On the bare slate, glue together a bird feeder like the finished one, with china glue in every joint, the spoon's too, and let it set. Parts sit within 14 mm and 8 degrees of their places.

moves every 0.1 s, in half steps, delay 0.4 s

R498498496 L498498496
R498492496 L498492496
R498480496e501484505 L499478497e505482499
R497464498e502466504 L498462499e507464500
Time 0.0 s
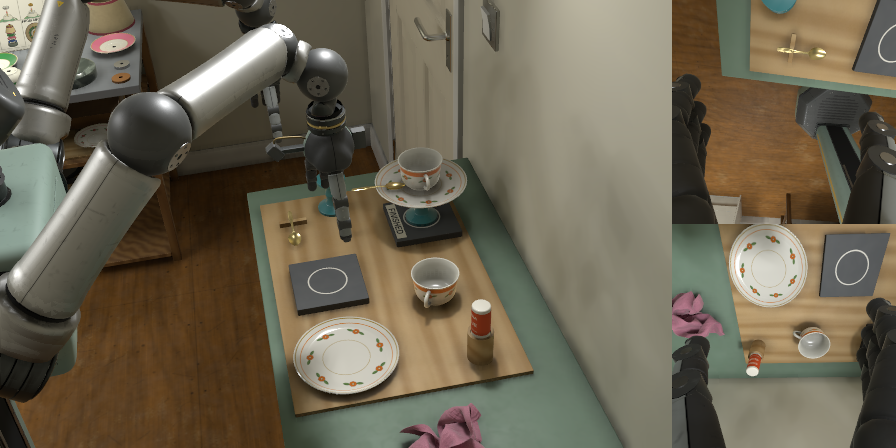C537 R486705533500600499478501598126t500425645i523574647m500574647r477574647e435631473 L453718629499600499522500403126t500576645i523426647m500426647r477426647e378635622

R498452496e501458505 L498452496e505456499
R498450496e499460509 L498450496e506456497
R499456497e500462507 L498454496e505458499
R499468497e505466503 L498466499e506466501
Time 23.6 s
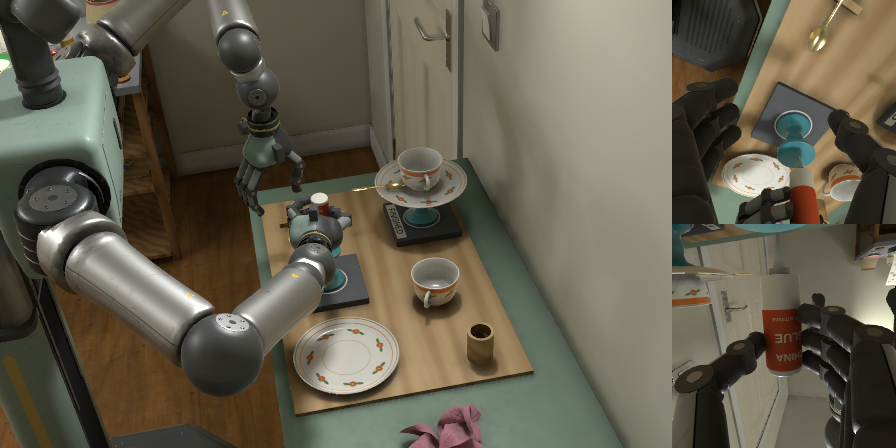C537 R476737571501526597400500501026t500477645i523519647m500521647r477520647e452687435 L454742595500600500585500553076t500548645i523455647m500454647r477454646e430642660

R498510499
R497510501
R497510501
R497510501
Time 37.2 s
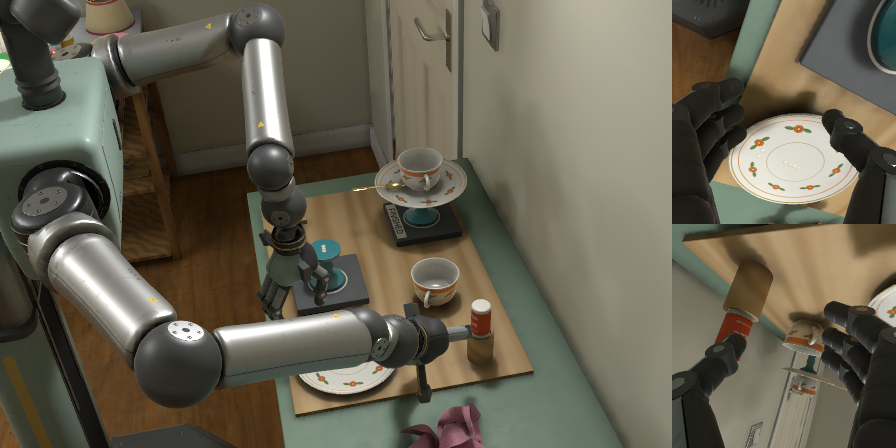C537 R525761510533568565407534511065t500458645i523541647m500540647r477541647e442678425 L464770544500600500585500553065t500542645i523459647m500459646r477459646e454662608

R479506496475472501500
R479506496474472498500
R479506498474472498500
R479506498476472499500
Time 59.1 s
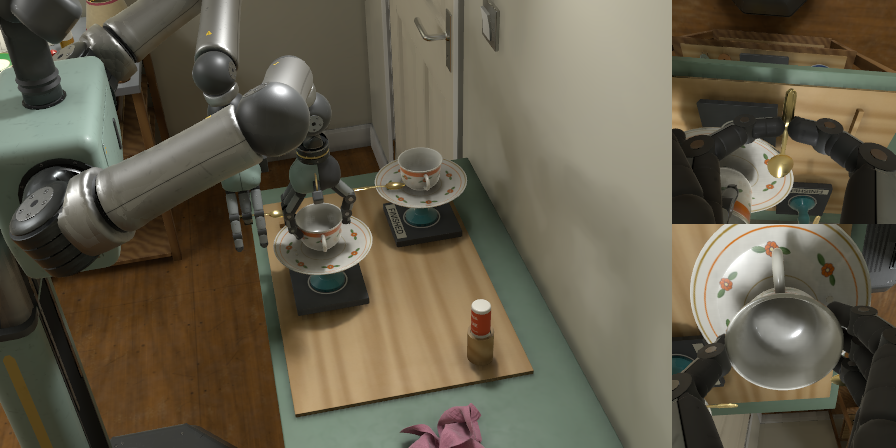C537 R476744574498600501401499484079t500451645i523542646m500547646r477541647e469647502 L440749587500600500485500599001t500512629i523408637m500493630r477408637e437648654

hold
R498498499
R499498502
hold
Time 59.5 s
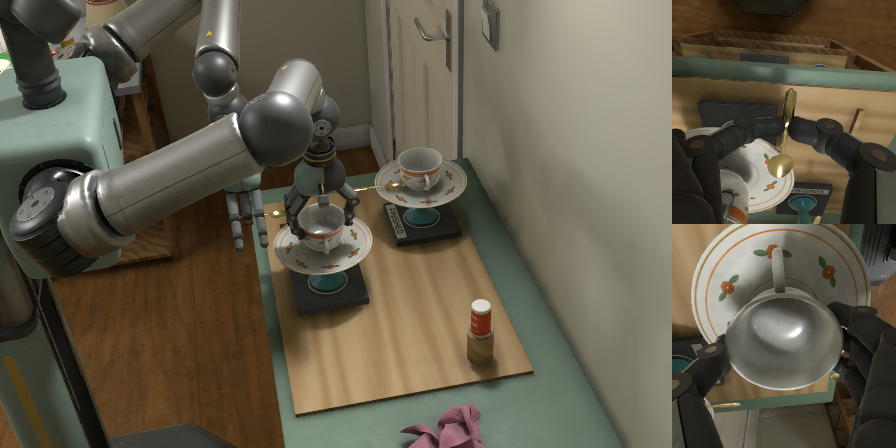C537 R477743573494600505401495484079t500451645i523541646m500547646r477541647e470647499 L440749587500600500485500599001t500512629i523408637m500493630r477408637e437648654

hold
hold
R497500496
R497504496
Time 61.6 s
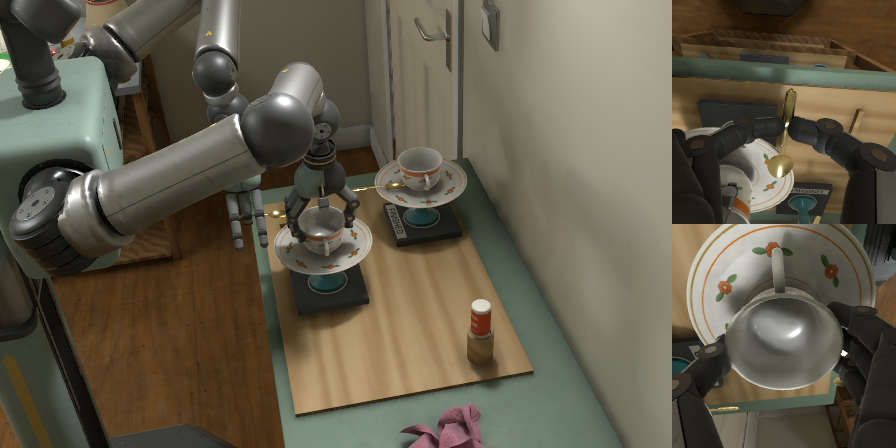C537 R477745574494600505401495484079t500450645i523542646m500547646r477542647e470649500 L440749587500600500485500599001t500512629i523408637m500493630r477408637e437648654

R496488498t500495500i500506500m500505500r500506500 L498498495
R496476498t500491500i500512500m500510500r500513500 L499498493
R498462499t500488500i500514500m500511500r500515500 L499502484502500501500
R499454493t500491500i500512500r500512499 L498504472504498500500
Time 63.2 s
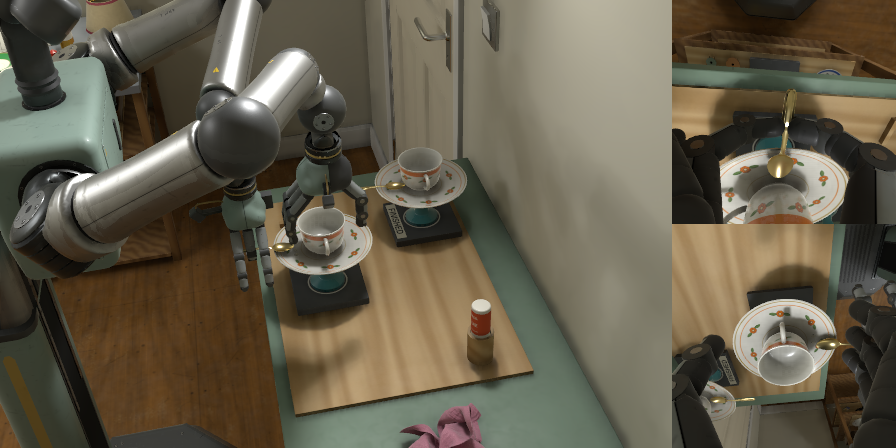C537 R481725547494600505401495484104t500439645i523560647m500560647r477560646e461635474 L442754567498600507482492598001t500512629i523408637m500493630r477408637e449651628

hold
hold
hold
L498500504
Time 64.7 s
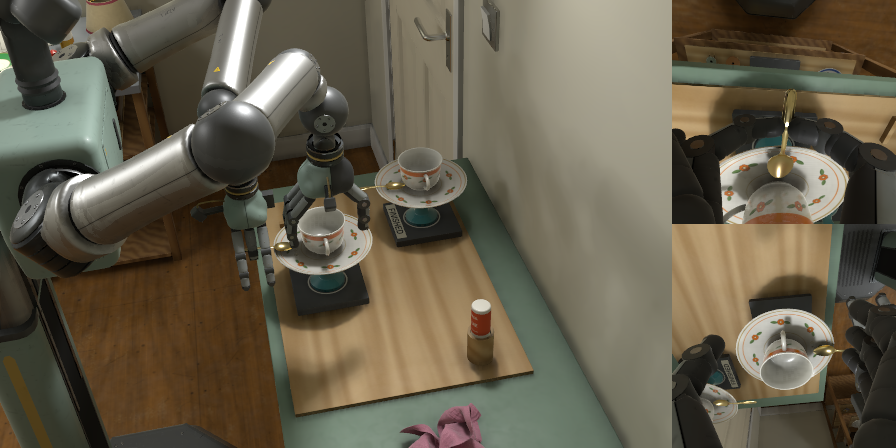C537 R481724544494600505401495484104t500439645i523560647m500560647r477560646e460635472 L443754568498600507482493598001t500512629i523408637m500493630r477408637e449651629

L504504502500500500500
L500502500
L500502500
hold
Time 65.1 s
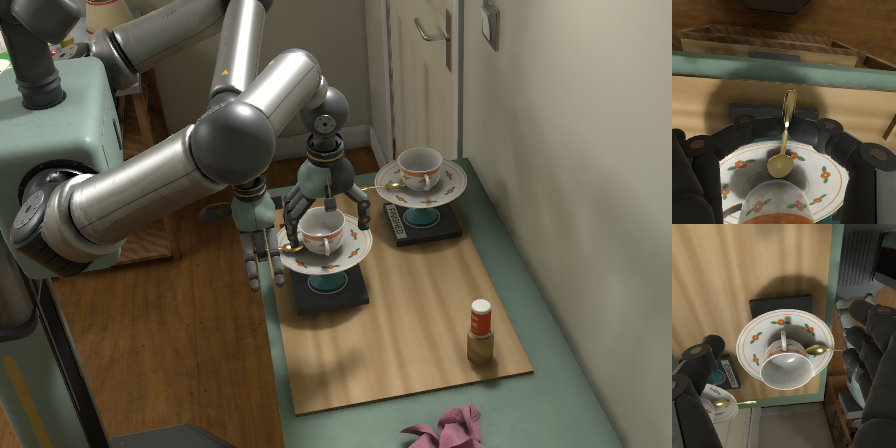C537 R482724544494600505401495484104t500439645i523560647m500560647r477560646e460635472 L447756569499600508481492598001t500512629i523408637m500493630r477408637e449652629

R497500501
hold
L497500501
R497498501
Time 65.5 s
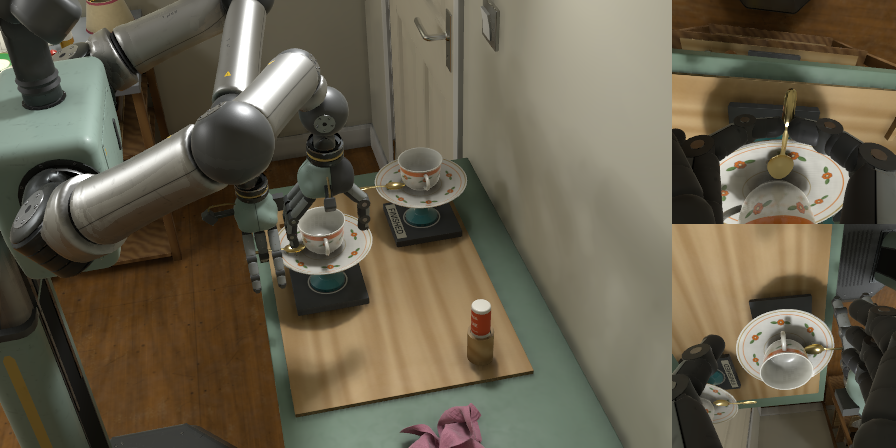C537 R481724544494600505401495484104t500439645i523560647m500560647r477560646e460635472 L447757569498600507481492598001t500512629i523408637m500493630r477408637e450653629

Lt500498499m500502499
Lt500501500m500501500
Lm500499500
hold
Lt500501500m500498500
Lt500502500m500498500
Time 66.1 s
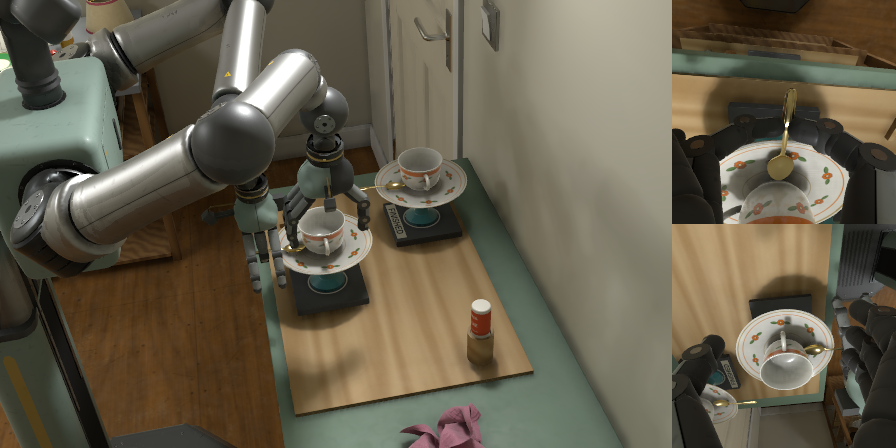C537 R481724544494600505401495484104t500439645i523560647m500560647r477560646e460635472 L447757569499600508481492598001t500512629i523408637m500493630r477408637e450653629

Lt500506500i500499500m500494500
Lt500508500i500495496m500490500r500495496
Lt500511501i500493495m500488500r500492495
Lt500512501i500493494m500487501r500492494
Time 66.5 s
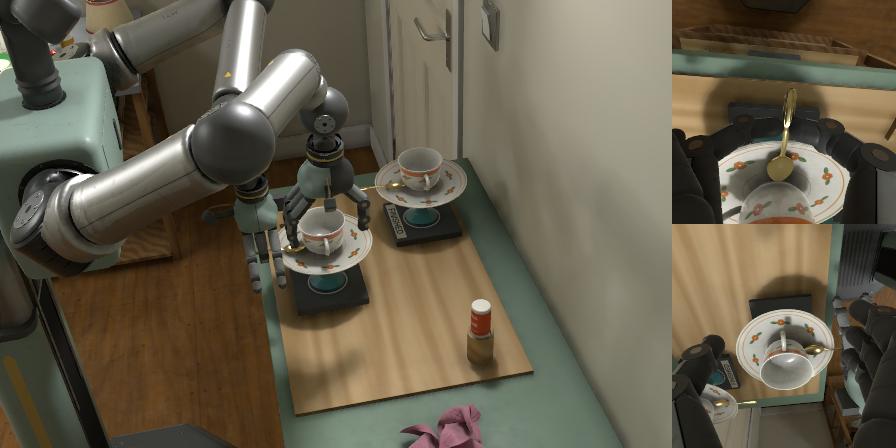C537 R481724544494600505401495484104t500439645i523560647m500560647r477560646e460635472 L447757569499600508481492598003t500513629i523408637m500492630r477408637e450653629

Lt500512501i500494496m500487501r500494496
Lt500510500m500490500r500497497
Lt500505500i500498498
Li500499499r500499499
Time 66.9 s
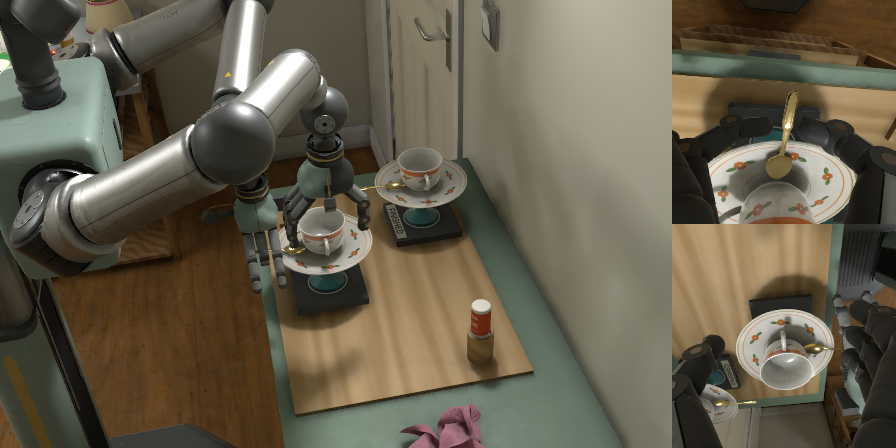C537 R481724544494600505401495484104t500439645i523560647m500560647r477560646e460635472 L447757569498600508481492598022t500522629i523402633m500482630r477402633e450653629

L497496501t500501500r500496496e498492499
L497490501r500496496
L497482501r500496496
L497476501e490476502
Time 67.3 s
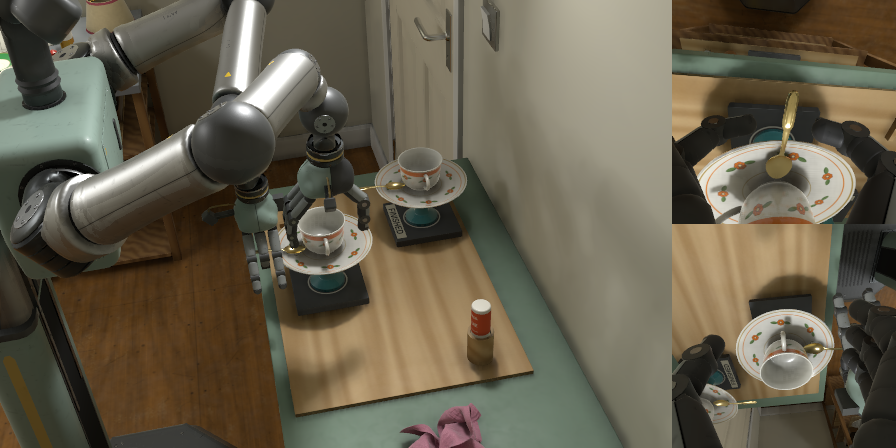C537 R481724544494600505401495484104t500439645i523560647m500560647r477560646e460635472 L447757569499600508481492598042t500531629i523398630m500471631r477400632e450653629

L491468500r500496496e484460501
L481462497497502501500e479458505
L467458494494502499500e478464516
L454454494492504498500
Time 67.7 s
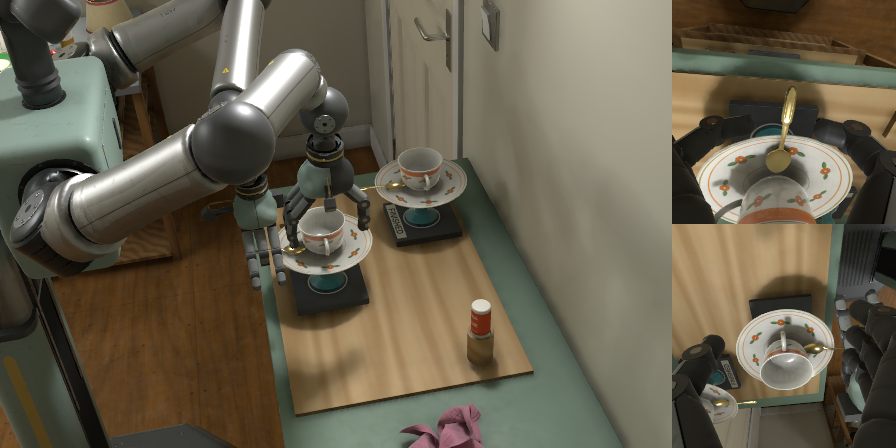C537 R481724544494600505401495484104t500439645i523560647m500560647r477560646e460635472 L447754569499600507481492598044t500532629i523398629m500470630r477400632e449651629

L451456495492504498500
L460466495492502498500
L474480498496502500500
hold
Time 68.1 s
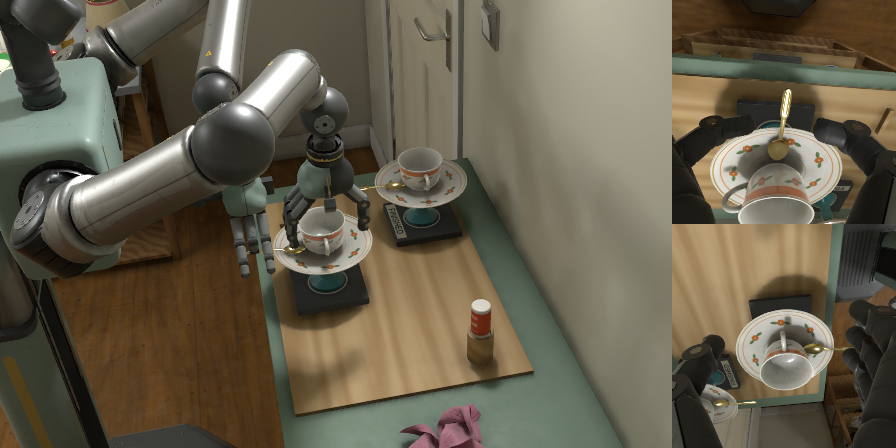C537 R481724544494600505401495484104t500439645i523560647m500560647r477560646e460635472 L443746568499600505482495598044t500532629i523398629m500470630r477400632e445642630

hold
hold
hold
hold
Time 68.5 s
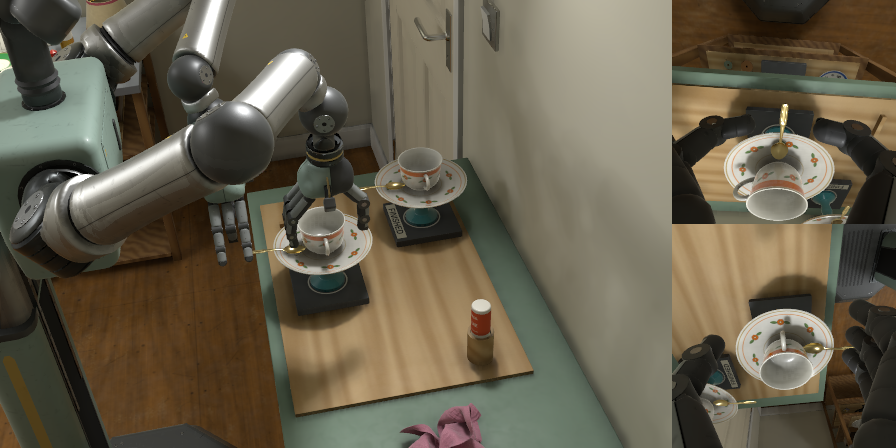C537 R481724544494600505401495484104t500439645i523560647m500560647r477560646e460635472 L435740567500600500484500599044t500532629i523398629m500470630r477400632e442638634

hold
hold
L498498499
hold
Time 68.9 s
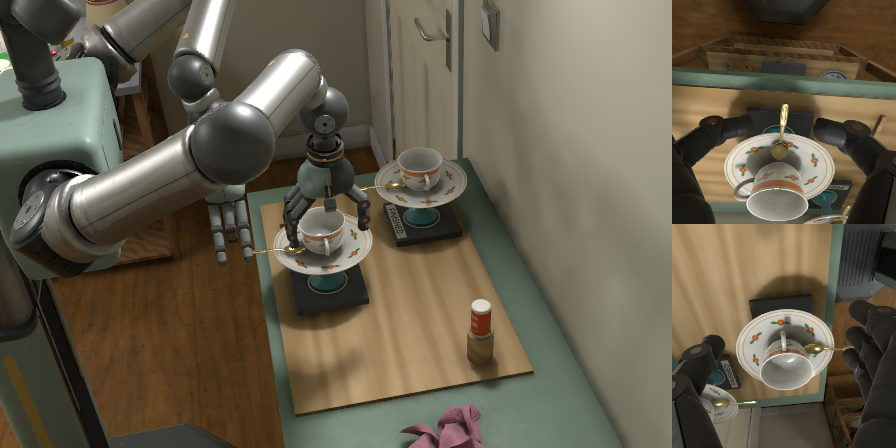C537 R481724544494600505401495484104t500439645i523560647m500560647r477560646e460635472 L436740567500600500484500599044t500532629i523398629m500470630r477400632e441638634

hold
hold
hold
hold
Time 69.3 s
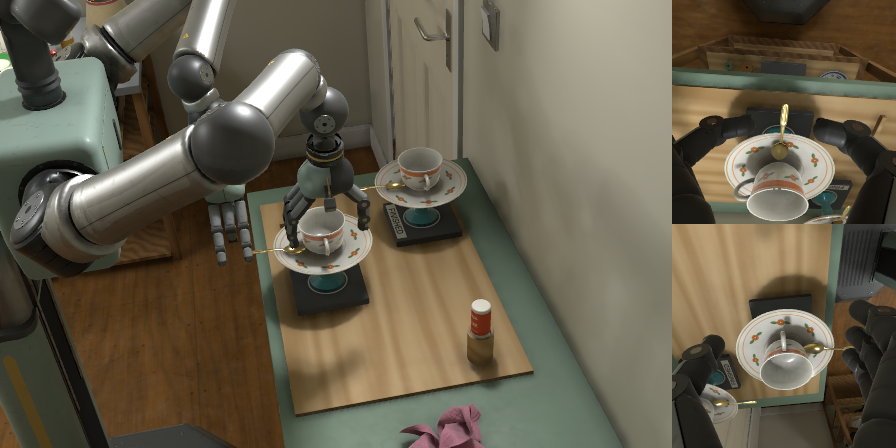C537 R481724544494600505401495484104t500439645i523560647m500560647r477560646e460635472 L436740567500600500484500599044t500532629i523398629m500470630r477400632e441638634

hold
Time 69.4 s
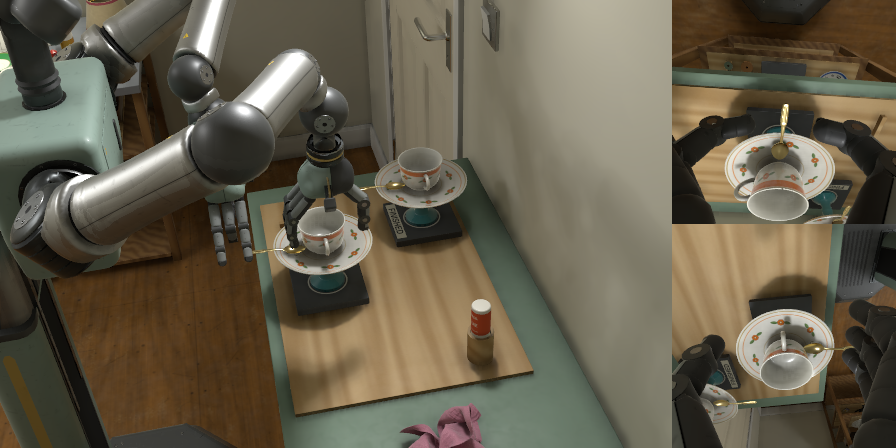C537 R481724544494600505401495484104t500439645i523560647m500560647r477560646e460635472 L436740567500600500484500599044t500532629i523398629m500470630r477400632e442638634

hold
hold
hold
hold
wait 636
done
